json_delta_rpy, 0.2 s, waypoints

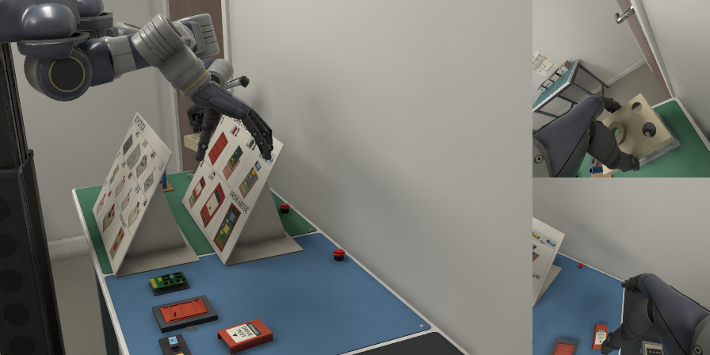R 392 -331 322, 0 0 -100, 100 0 0, 96, tips 15 -12 123, 21 106 124, 4 106 125, -13 107 122, -28 104 102. L 361 469 132, -1 -1 -100, 46 -89 1, 91, tips 15 5 124, 24 -101 125, 6 -101 125, -10 -43 56, -22 -42 51. Base. Camera 336 -1437 666, 10 94 -34, 99 -12 -4

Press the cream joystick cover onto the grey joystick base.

{"right": {"position": {"x": 0.2, "y": 0.0, "z": 0.0}, "thumb": {"thumb_x": -0.1, "thumb_y": 0.0, "thumb_z": 0.0}}, "left": {"position": {"x": -0.5, "y": 1.3, "z": -26.3}, "rotation": {"roll": 0.5, "pitch": 0.0, "yaw": 0.1}, "grip": 0.79, "thumb": {"thumb_x": 0.5, "thumb_y": -23.6, "thumb_z": 1.3}, "index": {"index_x": -0.8, "index_y": 12.6, "index_z": 2.1}, "middle": {"middle_x": -0.1, "middle_y": 10.7, "middle_z": 0.4}, "ring": {"ring_x": -0.1, "ring_y": 0.2, "ring_z": 0.0}, "little": {"little_x": 0.4, "little_y": 0.0, "little_z": 0.1}}, "base": {"forward": -0.1, "left": 0.0, "turn_left": 0.0}}
